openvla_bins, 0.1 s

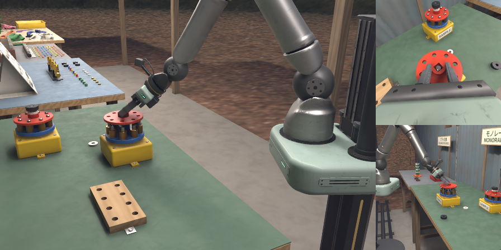R -205 -47 1166, -76 56 34, 16 -35 92, 35. Base. Camera 527, 0 -94 -35

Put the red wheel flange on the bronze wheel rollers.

128 131 129 128 128 128 58 128 128 128
